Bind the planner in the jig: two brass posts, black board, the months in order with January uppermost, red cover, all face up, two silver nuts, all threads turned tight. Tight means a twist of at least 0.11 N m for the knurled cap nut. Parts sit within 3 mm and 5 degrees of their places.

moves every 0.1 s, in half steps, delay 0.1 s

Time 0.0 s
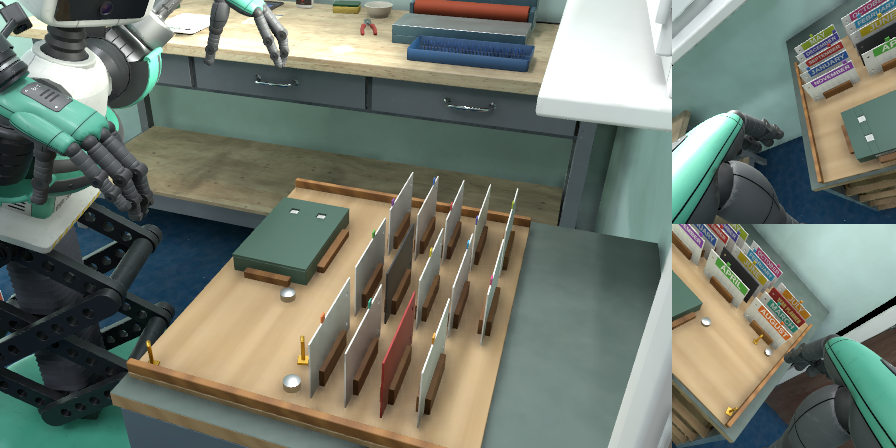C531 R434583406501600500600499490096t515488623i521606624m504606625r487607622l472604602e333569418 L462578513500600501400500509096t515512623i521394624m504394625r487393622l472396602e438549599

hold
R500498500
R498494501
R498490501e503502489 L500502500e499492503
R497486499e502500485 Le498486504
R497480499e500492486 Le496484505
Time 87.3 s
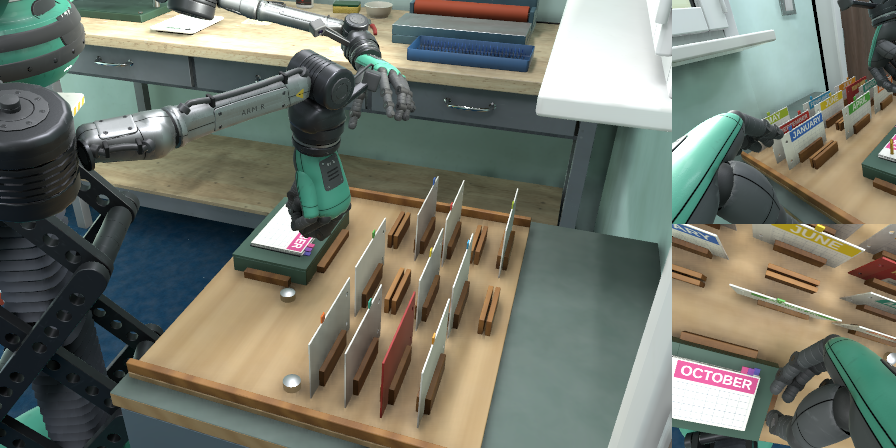C531 R490611447452573548559568456014t515533624i524561625m506561625r490540566l479539560e431558380 L516609527489578438442546568096t515512623i521394624m504394625r487393622l472396602e429567587

R607496532489492448500
R608498533489492448500
R607498532489494448500
R606498530489494448500
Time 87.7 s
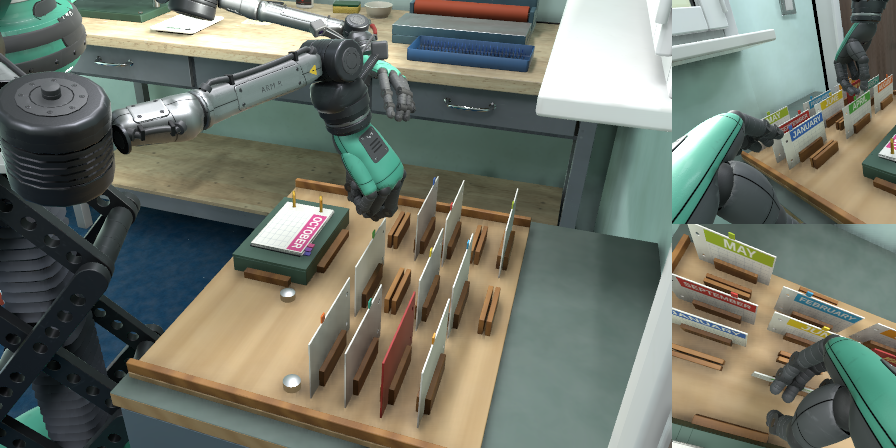C531 R513610453480590538582536455014t515533624i524561625m506561625r490540566l479539560e438558387 L516609527488578438442545568096t515512623i521394624m504394625r487393622l472396602e429567587

R601504529489494448500e524510542
R590514523488494451500e519512538
R569520516491494459500
R538530507492496469500
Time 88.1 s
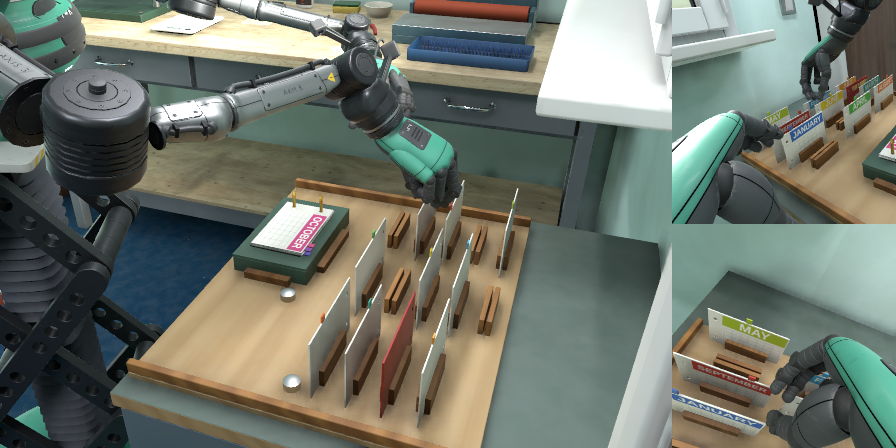C531 R536610458513595529591500458014t515533624i524561625m506561625r490540566l479539560e444560396 L516609527489578438442546568096t515512623i521394624m504394625r487393622l472396602e429567587

R517526501496498479500
R504516500
hold
hold
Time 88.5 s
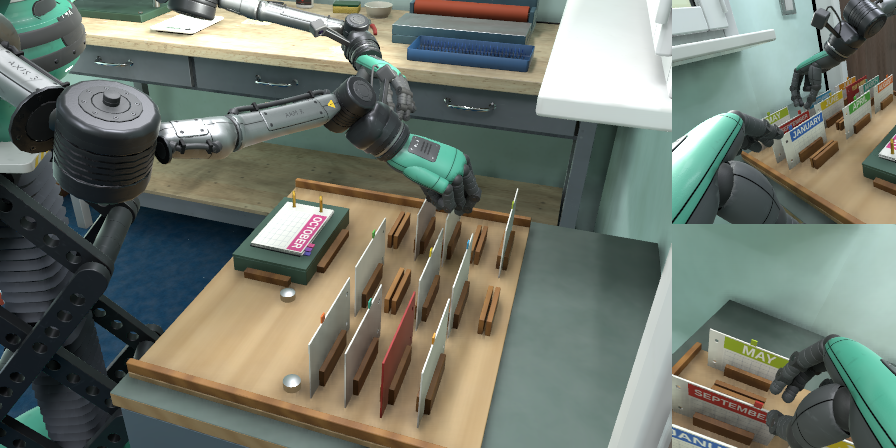C531 R542615459528592526591484461014t515533624i524561625m506561625r490540566l479539560e443564398 L516609527489578438442545568096t515512623i521394624m504394625r487393622l472396602e429567587

R500502500
hold
hold
R499516498499502498500
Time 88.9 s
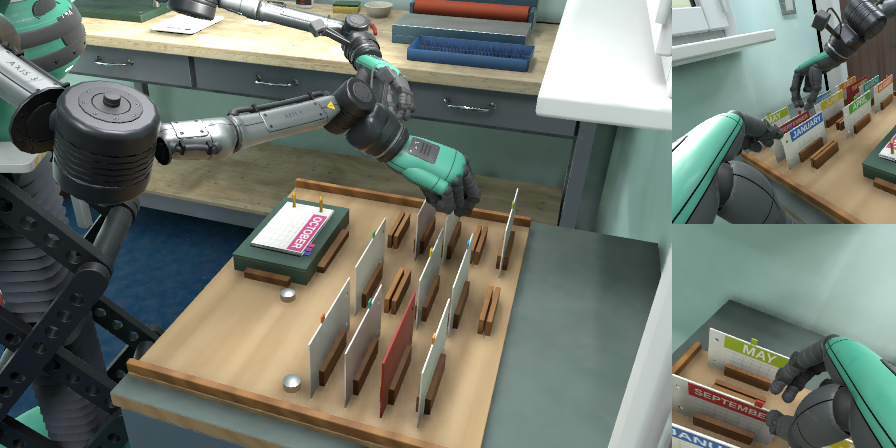C531 R542615459528592526590484460014t515533624i524561625m506561625r490540566l479539560e443564398 L516609527489578438442545568096t515512623i521394624m504394625r487393622l472396602e429567587

R499530498
R500534500
R500526500
R498516501
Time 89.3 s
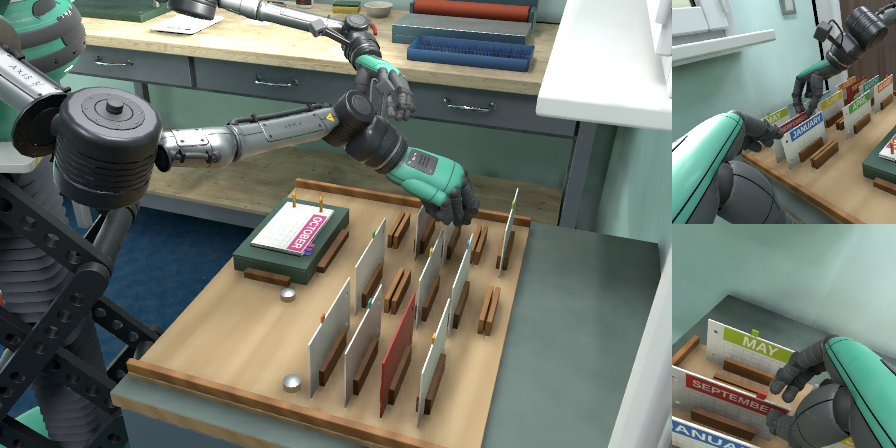C531 R542620459529592525590483460014t515533624i524561625m506561625r490540566l479539560e443566399 L516609527489578438442545568096t515512623i521394624m504394625r487393622l472396602e429567587

hold
hold
hold
Rt500503500i500496500m500495500
hold
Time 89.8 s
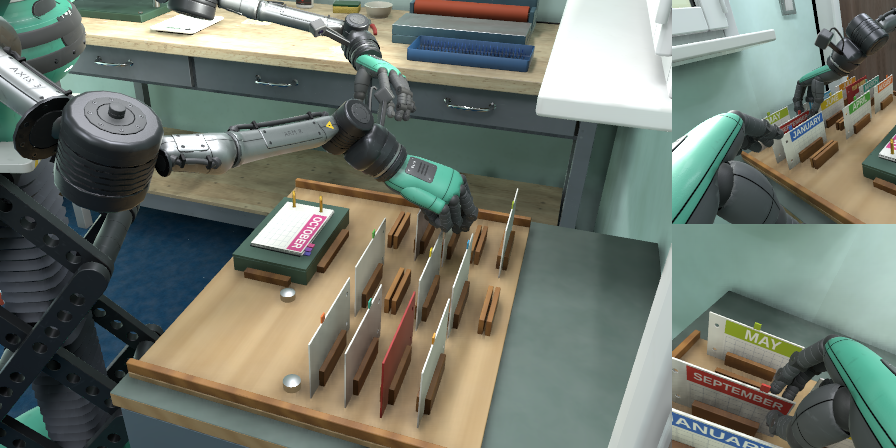C531 R542622459529592525590483460014t515533624i524561625m506561625r490540566l479539560e443567400 L516609527489578438442545568096t515512623i521394624m504394625r487393622l472396602e429567587

Rt500503501i500495500m500495500
Rt500503501i500495500m500495500
Rt500504500i500495500m500495500
Rt500506500i500495500m500495500
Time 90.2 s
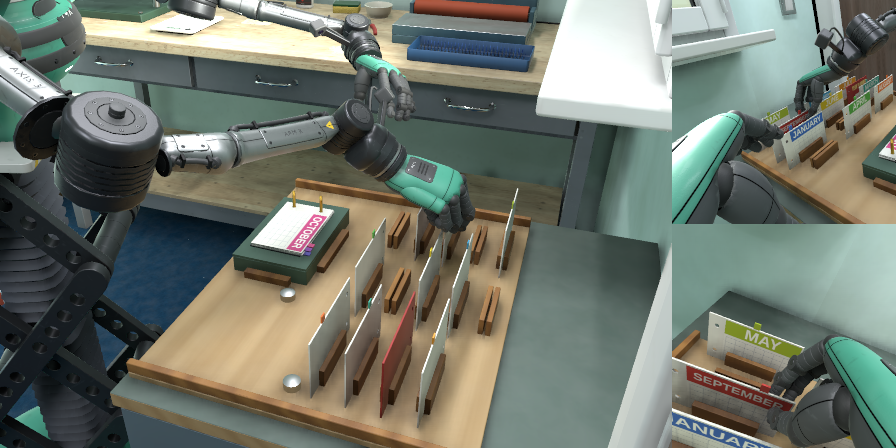C531 R542622459529592525590483460004t515536625i524556625m506555626r490540566l479539560e443567400 L516609527489578438442545568096t515512623i521394624m504394625r487393622l472396602e429567587

Rt500506500i500496500
Rt501508497i499497498m500496497r500500499l500500499
R500490500t502516493i498493497m499492495r500500497l500500497
R500472500t503523489i497490495m499489493l501500497
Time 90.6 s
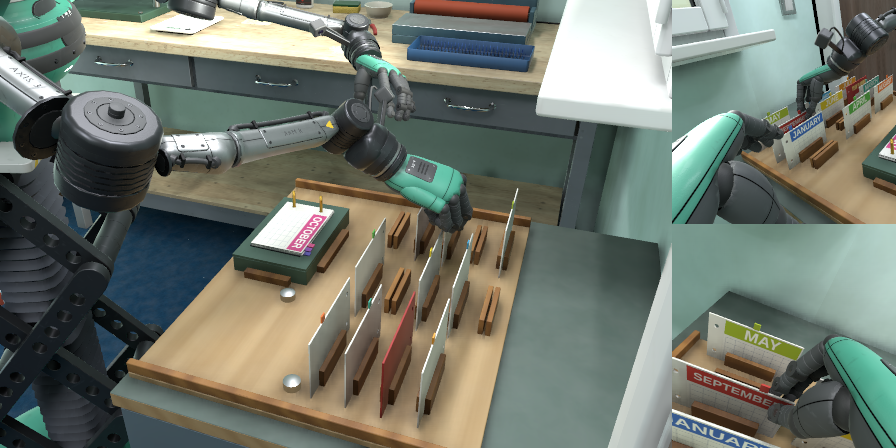C531 R542622459529592525590483460000t515539625i524552626m506552626r490540566l479539560e443567400 L516609527489578438442545568096t515512623i521394624m504394625r487393622l472396602e429567587

R502450499t503522490r500500497
R502436499500500504500i497489495m499489494r500500497l501501498e507468489
R499420498505502511500l501500498e512456490
R499398498508504516500i498490496r500500497l500500498
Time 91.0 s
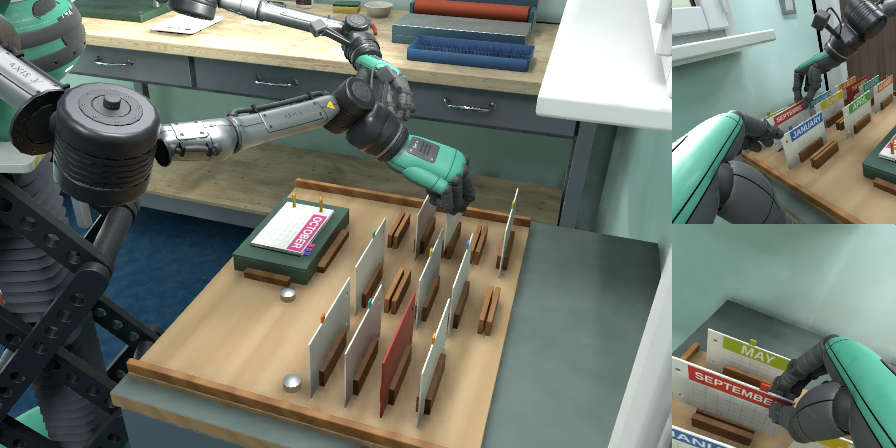C531 R542613459528593526590484460000t515540624i523552625m508552625r490540562l479540556e444563398 L516609527489578438442545568096t515512623i521394624m504394625r487393622l472396602e429567587

R486410497509504525500l500500498
R462452496510506539500m497489494r500501497l500500498
R445488495511506547500
R439504493511506552500r500501498l500501498
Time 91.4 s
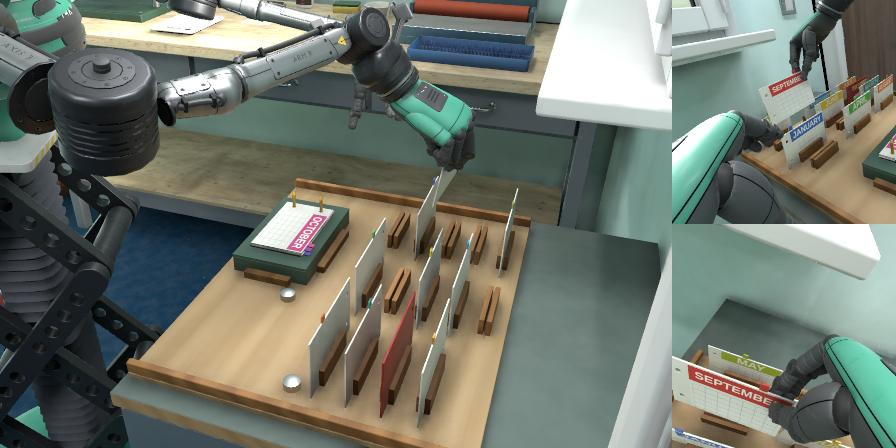C531 R537596459511594531590504456000t515540624i524552625m508552625r490540559l479540553e446555397 L516609527489578438442545568096t515512623i521394624m504394625r487393622l472396602e429567587

R439512493511506552500
R437516494511506552500
R436516496511506552500r500501499l500501499
R437518494511506552500
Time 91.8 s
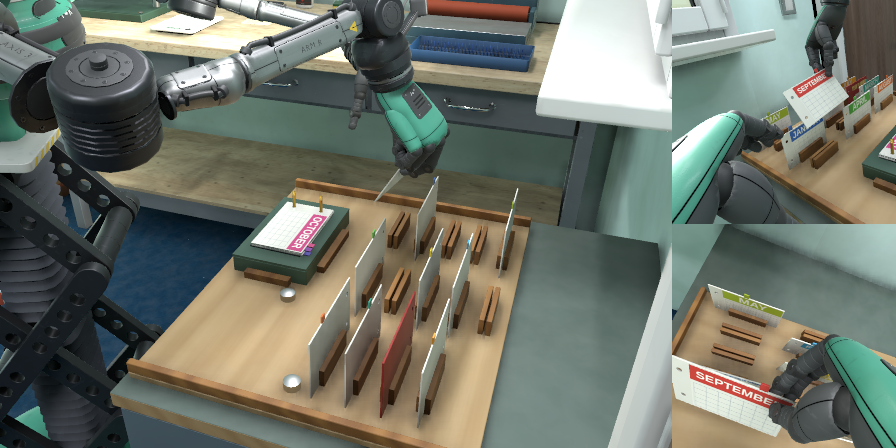C531 R523598458477589540579541454000t515540624i524552625m507552625r490541557l478541552e446555397 L516609527488578438442545568096t515512623i521394624m504394625r487393622l472396602e429567587

R436524493511506552500e502506506
R436528493511508552500r499501499
R439532493511508552500
R437536494510506553500
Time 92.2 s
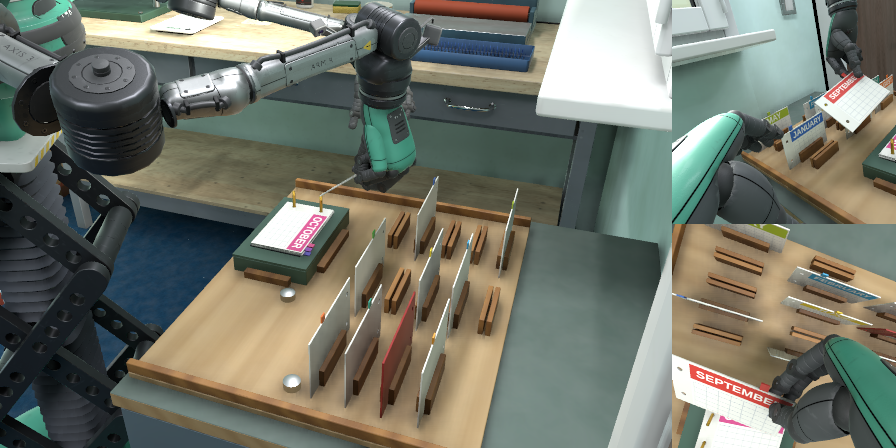C531 R508602457449570550555571456000t515540624i524552625m507552625r490542556l478542551e446556398 L516609527489578438442545568096t515512623i521394624m504394625r487393622l472396602e429567587

R440536495510506550500
R445536495510506546500
R452532495508504540500
R460526497508504531500
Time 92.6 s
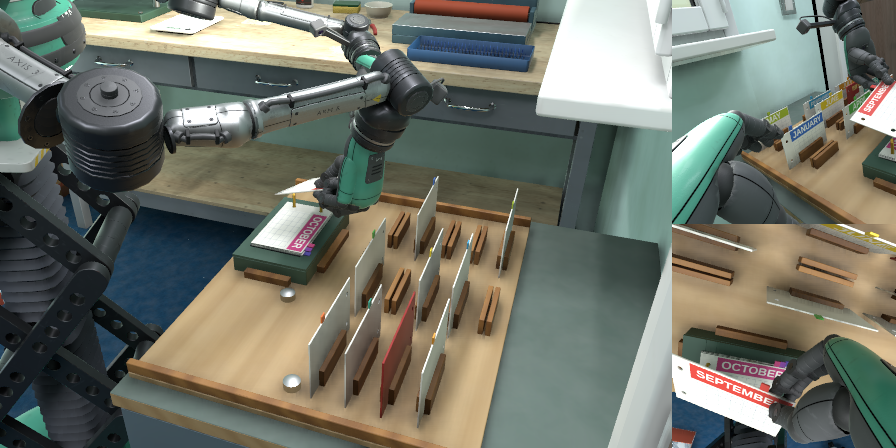C531 R494609457431543558523589461000t515540624i524552625m507552625r490543556l478542551e445562400 L516609527489578438442545568096t515512623i521394624m504394625r487393622l472396602e429567587

R470518498505502523500
R480512498503502517500
R490506499
R494502499500500504500
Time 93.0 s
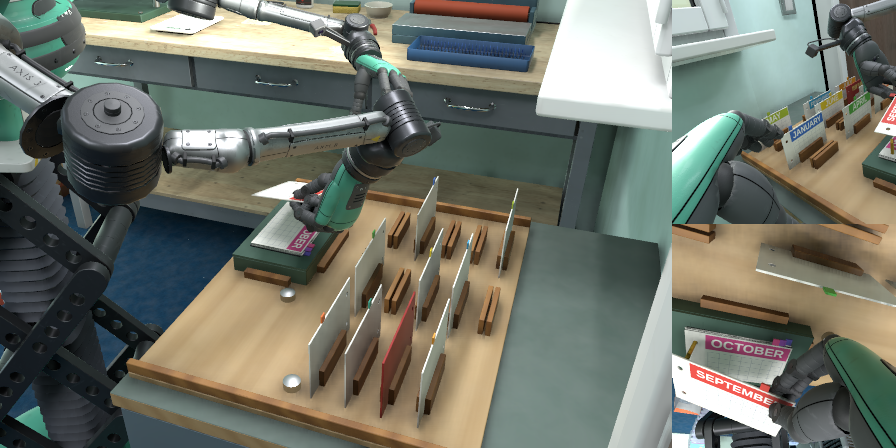C531 R487612456425527561505594465000t515540624i524552625m507552625r490543556l478542551e444566401 L516609527489578438442545568096t515512623i521394624m504394625r487393622l472396602e429567587

hold
hold
R500500500
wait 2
R498506501504500495500
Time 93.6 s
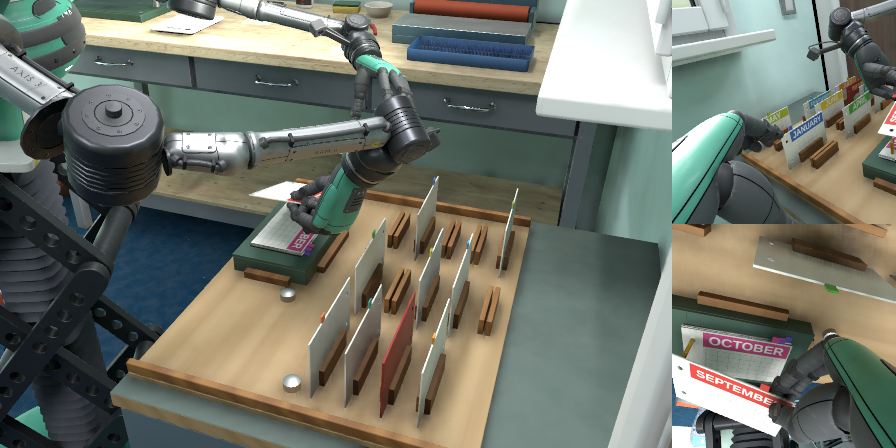C531 R487613456425525561503594466000t515540624i524552625m507552625r490543556l478542551e444567401 L516609527489578438442545568096t515512623i521394624m504394625r487393622l472396602e429567587

R498512501507500493500
R497516499509500492500
R497514499506500491500
R497512499504500495500
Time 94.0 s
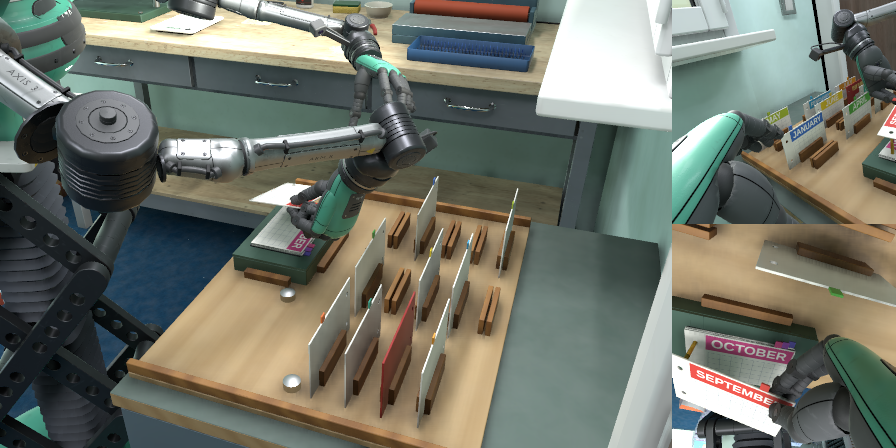C531 R487615457426526562508595470000t515540624i524552625m507552625r490543556l478542551e442568400 L516609527489578438442545568096t515512623i521394624m504394625r487393622l472396602e429567587

R498510501
R501510502
R500510500
R500516500
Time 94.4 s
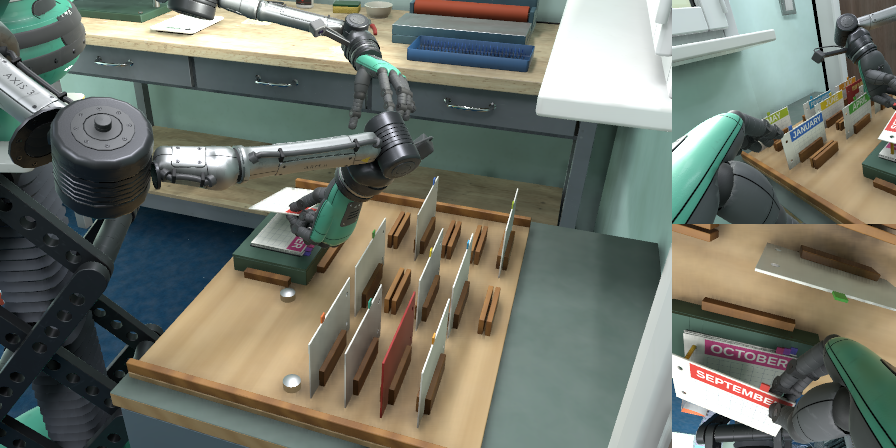C531 R486618457426526562510595471000t515540624i524552625m507552625r490543556l478542551e442569399 L516609527489578438442545568096t515512623i521394624m504394625r487393622l472396602e429567587

R500520500
R500524500
R497524499
R498516501
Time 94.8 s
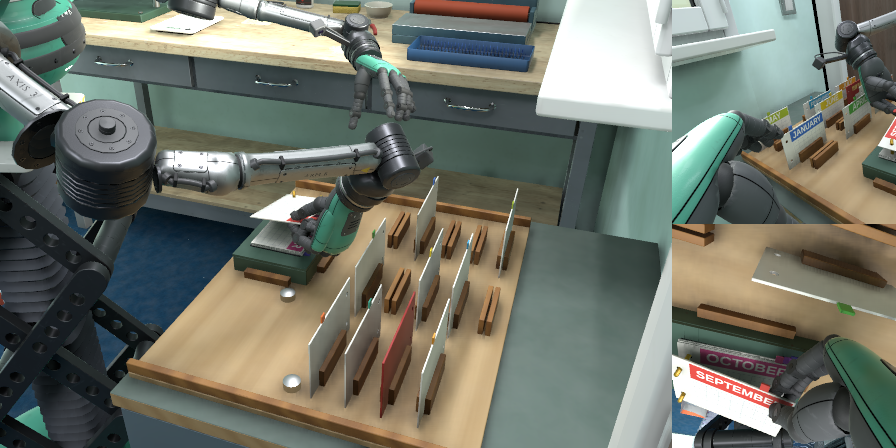C531 R487622457426526562510595471000t515540624i524552625m507552625r490543556l478542551e442570401 L516609527489578438442545568096t515512623i521394624m504394625r487393622l472396602e429567587

hold
hold
hold
Rt501511497i499495498m499495498
Rt499500500i500499500m500499500
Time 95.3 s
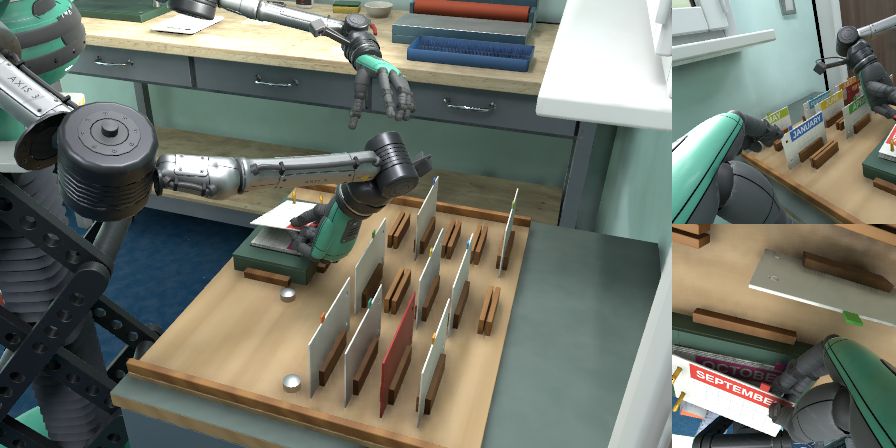C531 R486624457426526562510595471000t515540624i524552625m507552625r490543556l478542551e442571401 L516609527489578438442545568096t515512623i521394624m504394625r487393622l472396602e429567587

Rt500499500i500501500m500501500
Rt500499500i500502500m500502500
Rt500499499i500503499m500502499
Rt500498500i500503500m500503500
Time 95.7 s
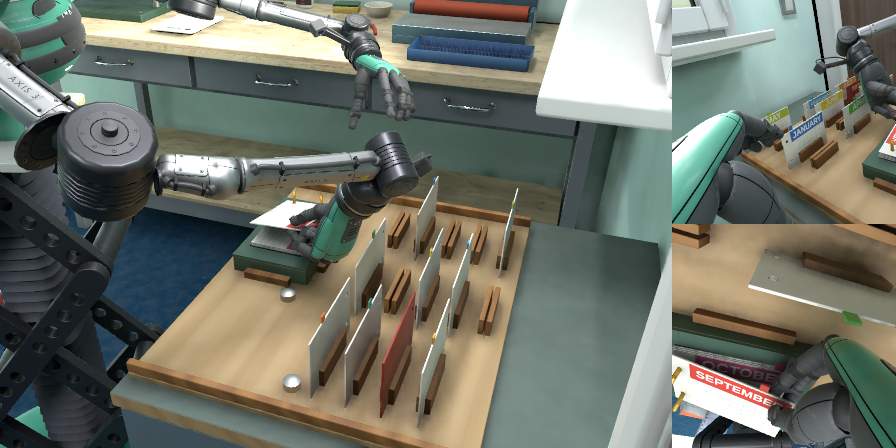C531 R486624457426526562510595471001t515538625i524554625m507553625r490543556l478542551e442571401 L516609527489578438442545568096t515512623i521394624m504394625r487393622l472396602e429567587

Rt500494500i500507500m500507500r500500503l500499503
Rt500495500m500507500r500499503
Rr500498507l501498506
Rr500499504
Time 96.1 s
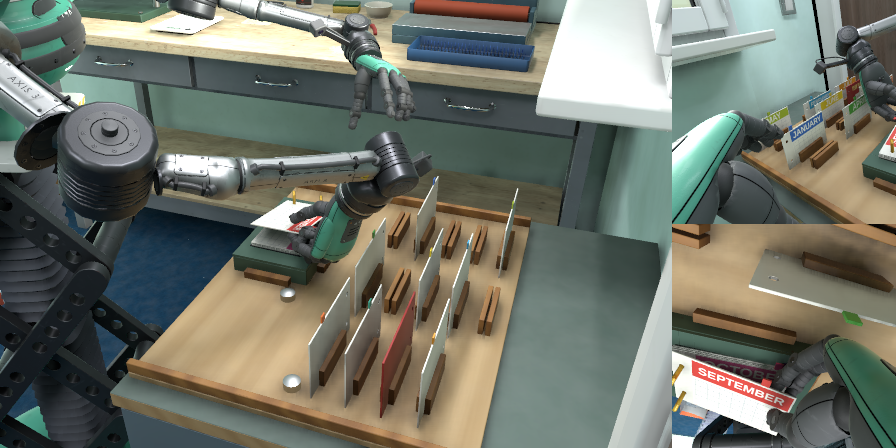C531 R486624457426526562510595471011t515533624i524560625m507559625r490542558l478541553e442571401 L516609527489578438442545568096t515512623i521394624m504394625r487393622l472396602e429567587

R499498498499500498500m500503501l500500503
R499496498m500504501r500500502l500500502
R499492498500500496500m500503501
R499490498500500496500r500500502
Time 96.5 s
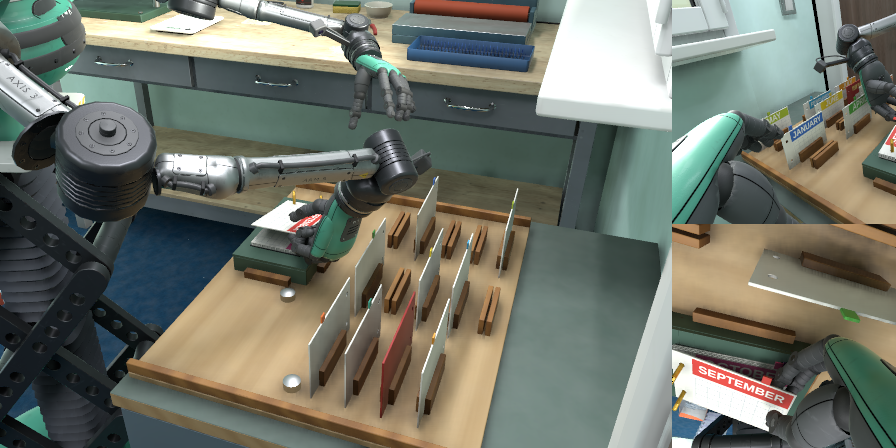C531 R486623456427527562510595471014t515532624i524561625m506561625r490541563l478540558e441571400 L516609527489578438442545568096t515512623i521394624m504394625r487393622l472396602e429567587

R495492489498500494500r500500502l501500501e492490476
R490494476496500490500m500499500
R486494466495500489500
R485494462497500488500
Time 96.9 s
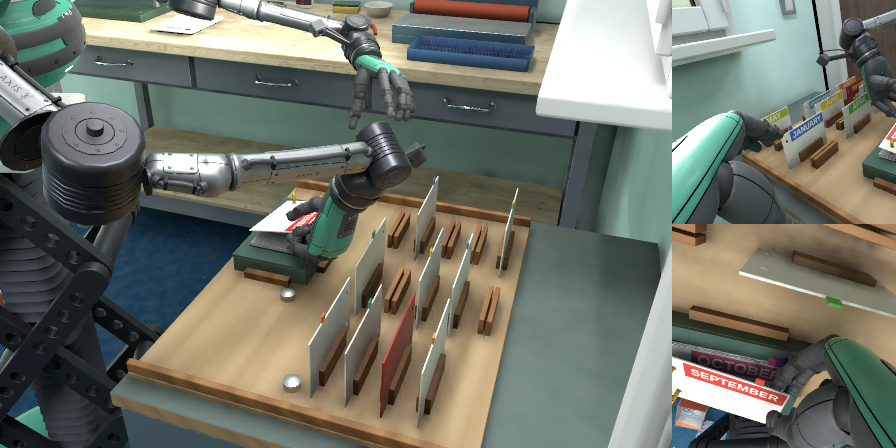C531 R485622454428532562516594469015t515532624i524561625m506563625r490541565l479539559e439569395 L516609527488578438442545568096t515512623i521394624m504394625r487393622l472396602e429567587

R490484469495498482500r500499501
R495468482491496470500
R502454492489496460500
R502448492487494454500
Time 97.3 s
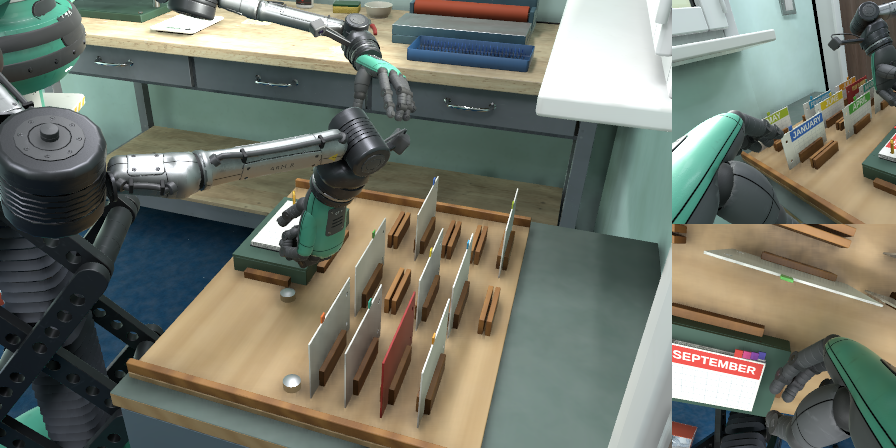C531 R483619447434546559530589465014t515532624i524561625m506562625r490540566l479539559e433566386 L516609527489578438442545568096t515512623i521394624m504394625r487393622l472396602e429567587

R504452476486494452500
R507464451486494452500
R510478425488494451500
R511490405487492449500
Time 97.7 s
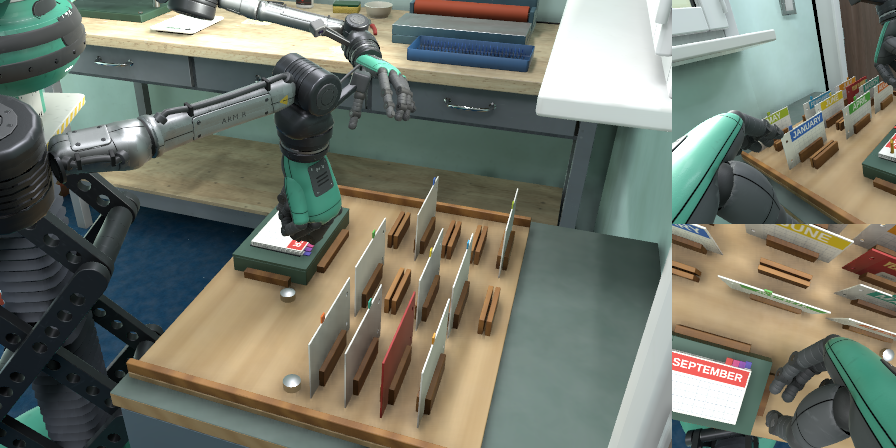C531 R485610441453573550560568458014t515532624i524561625m506562625r490540566l479539559e424559375 L516609527488577438442546568096t515512623i521394624m504394625r487393622l472396602e429567587

R511496394485494450500
R510498392485494450500
R512500391487494449500
R512500391487494449500
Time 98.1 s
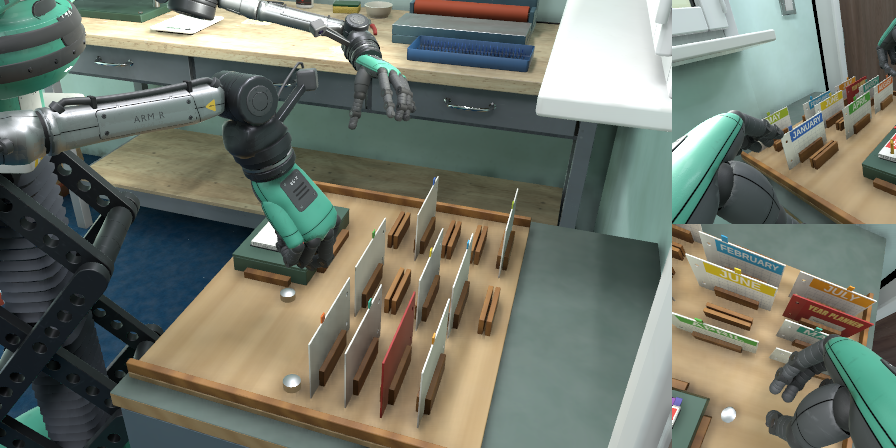C531 R489610419482590539582535456014t515532624i524561625m506562625r490540566l479539559e406548363 L516609527488578438442546568096t515512623i521394624m504394625r487393622l472396602e429567587

R512504398486494452500
R512510410487494454500
R511520434491496459500
R509528466494498471500
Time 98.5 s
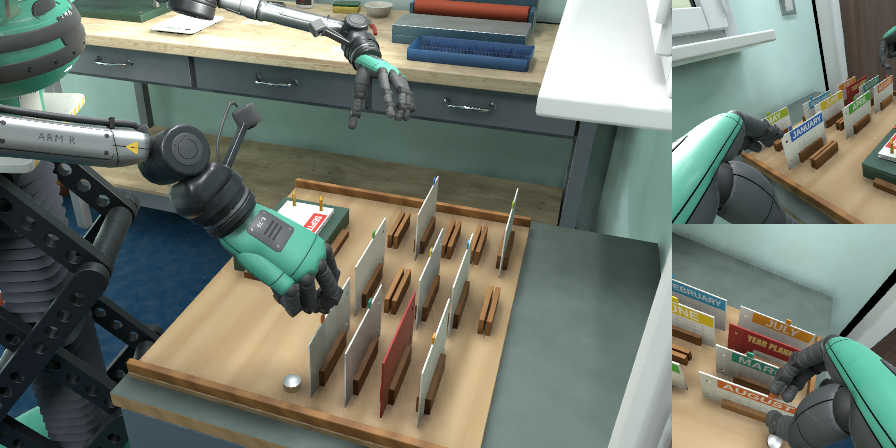C531 R492611396515595529591499458014t515532624i524561625m506562625r490540566l479539559e390534360 L516609527489578438442546568096t515512623i521394624m504394625r487393622l472396602e429567587

R507524489497498483500
R505512497497498492500
R502502499498500497500
hold
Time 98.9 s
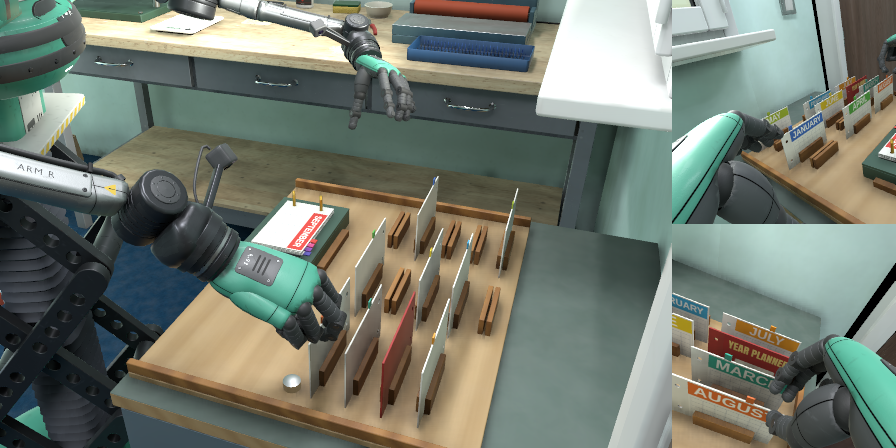C531 R494615391528593526590484461014t515532624i524561625m506562625r490540566l479539559e389534360 L516609527489578438442545568096t515512623i521394624m504394625r487393622l472396602e429567587

hold
hold
R500516500502500499500
R498530501
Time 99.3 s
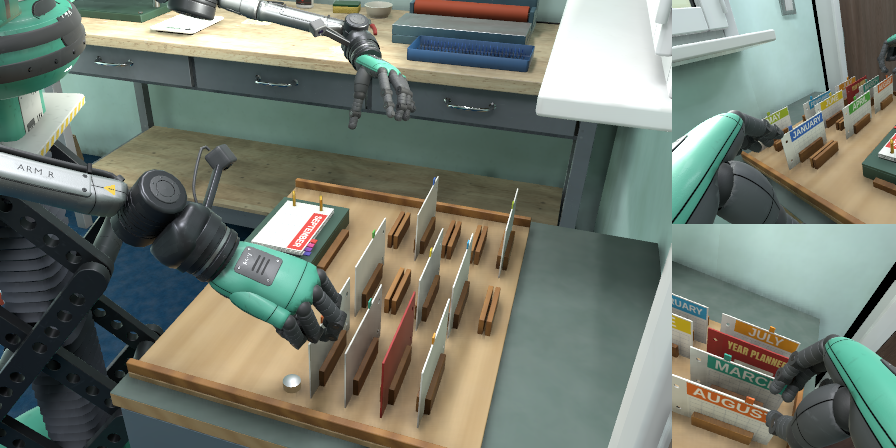C531 R494615391528593525590483460014t515532624i524561625m506562625r490540566l479539559e389534360 L516609527489578438442545568096t515512623i521394624m504394625r487393622l472396602e429567587

R498532501
R500526500
R500516500
hold
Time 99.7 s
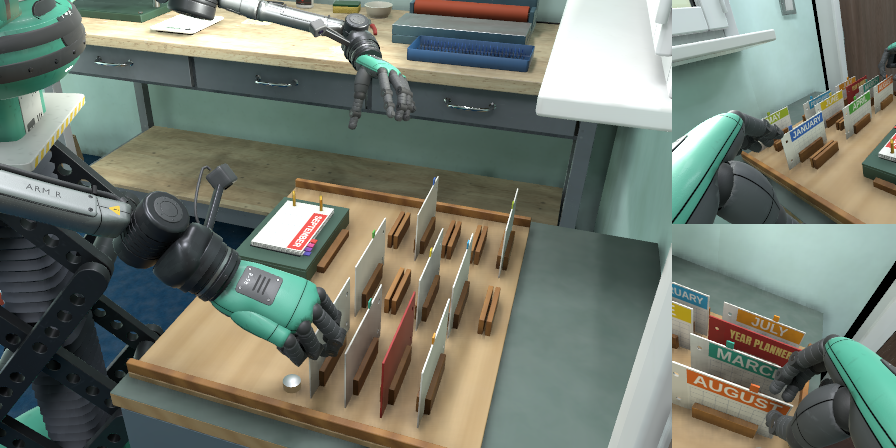C531 R494622391529592526590483460014t515532624i524561625m506562625r490540566l479539559e391537360 L516609527489578438442545568096t515512623i521394624m504394625r487393622l472396602e429567587

hold
hold
Rt500504500i500495500m500495500
hold
Rt500504500i500495500m500495500
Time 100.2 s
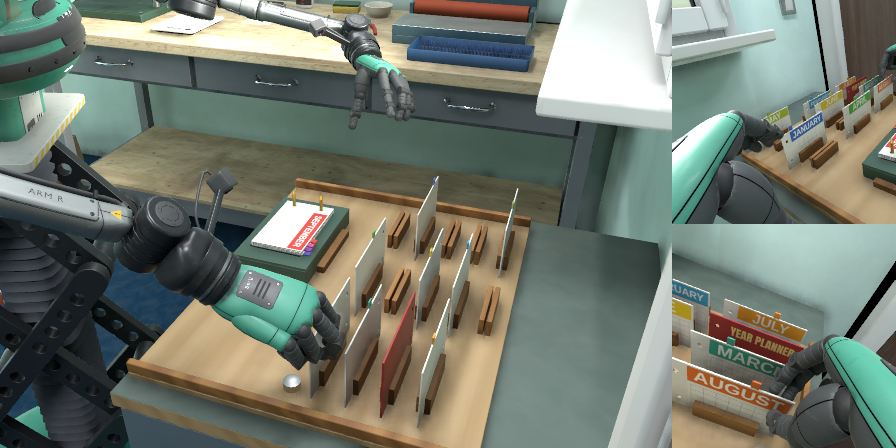C531 R494622391529592526590483460010t515534624i524559625m507559626r490540566l479539559e391538360 L516609527489578438442545568096t515512623i521394624m504394625r487393622l472396602e429567587

Rt500504500i499495500m500495500
Ri499495500m500495500
Rt500504500i500495500m500495500
Rt500501500i500498500m500499500
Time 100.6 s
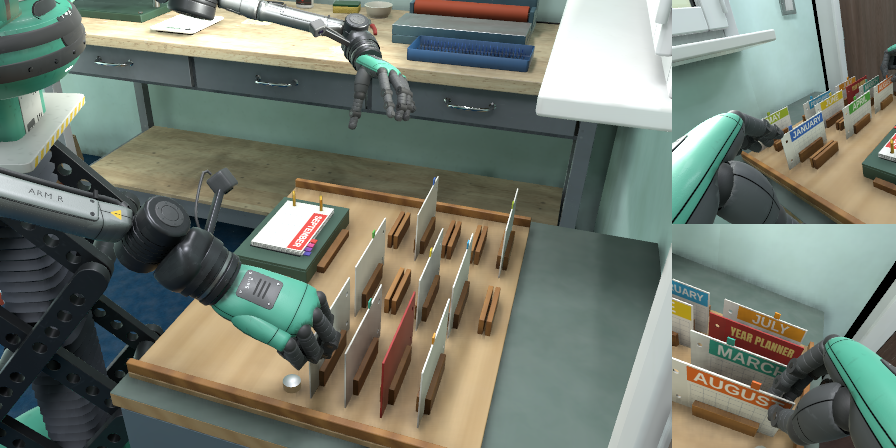C531 R494622391529592526590483460000t515538624i524553626m507553626r490540566l479539559e391538360 L516609527489578438442545568096t515512623i521394624m504394625r487393622l472396602e429567587

Rt501508497i499496498m499496497r500500499
R500490500t502517493i498493496m499493495r500500497l500500497
R500470500t503522490i497490495m499490494l501500497
R500450500501500502500t502520491r500500497
